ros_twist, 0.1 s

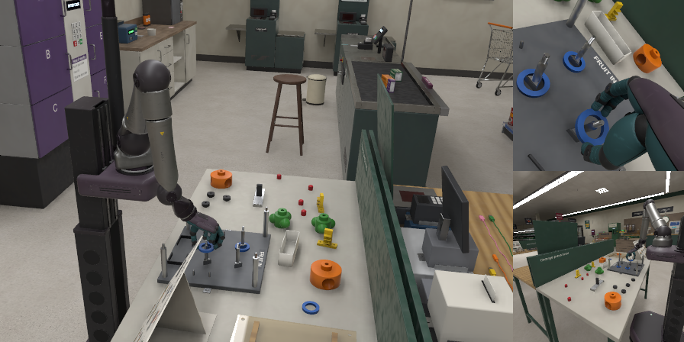R 339 -150 89, -1 0 -100, 94 35 0, 45, tips 15 17 124, 24 76 125, 6 76 125, -10 43 55, -22 42 50. Base. Camera 647 -1486 964, -10 91 -40, 99 13 4

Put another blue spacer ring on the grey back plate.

twist: {linear: {x: -0.001, y: 0.003, z: -0.071}, angular: {x: 0.00, y: 0.00, z: 0.00}}
gripper: {position: 0.030}
thumb: {thumb_x: 0.000, thumb_y: 0.000, thumb_z: 0.000}
index: {index_x: 0.000, index_y: 0.000, index_z: 0.000}
middle: {middle_x: 0.000, middle_y: 0.000, middle_z: 0.000}
ring: {ring_x: 0.000, ring_y: 0.000, ring_z: 0.000}
little: {little_x: 0.000, little_y: 0.000, little_z: 0.000}
cmd_vel: {linear: {x: 0.000, y: 0.000}, angular: {z: 0.00}}
